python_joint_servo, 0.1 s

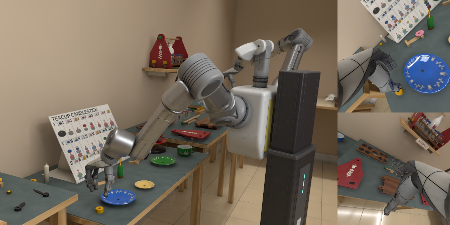R joints 7 144 -31 107 -22 29 156, 502 -486 332, 0 0 -100, 100 0 0, 104, tips 9 -10 133, 25 112 135, 7 113 135, -11 113 131. L joints 64 131 -118 126 49 -3 43, 319 634 64, 1 0 -100, -100 -4 -1, 51, tips 13 -17 134, 26 -84 136, 7 -84 136, -11 -43 72. Torso joints 557. Base. Camera -585 1363 570, 63 -76 -19, -76 -65 5
right.servo_j([0.114, 2.522, -0.539, 1.867, -0.376, 0.509, 2.717])
right.gripper.move(0.104)
right.move_thumb(0.009, -0.010, 0.133)
right.move_index(0.025, 0.112, 0.135)
right.move_middle(0.007, 0.113, 0.135)
right.move_ring(-0.011, 0.113, 0.131)
left.servo_j([1.115, 2.292, -2.056, 2.191, 0.855, -0.050, 0.742])
left.gripper.move(0.051)
left.move_thumb(0.013, -0.017, 0.134)
left.move_index(0.026, -0.084, 0.136)
left.move_middle(0.007, -0.084, 0.136)
left.move_ring(-0.011, -0.043, 0.072)
torso.move(0.557)
base.move(0.000, 0.000, 0.000)

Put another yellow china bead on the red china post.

left.servo_j([0.980, 2.278, -2.043, 2.122, 0.865, 0.110, 0.688])
left.move_middle(0.007, -0.084, 0.135)
